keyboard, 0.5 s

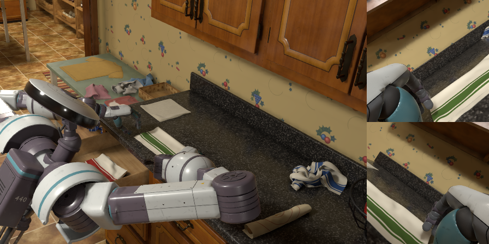R 96 995 1447, 31 85 42, 51 -52 69, 26, tips 22 35 153, 30 81 155, 6 82 155. L -177 997 1761, 46 86 22, -77 51 -38, 26, tips 21 -35 153, 30 -81 155, 6 -82 154. Base. Camera 1957, 3 47 88, 100 -6 0

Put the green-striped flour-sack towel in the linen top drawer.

R> d18 s22 k2 q3 j2 x1 L> a6 r18 w8 i1 e3 j1 x1
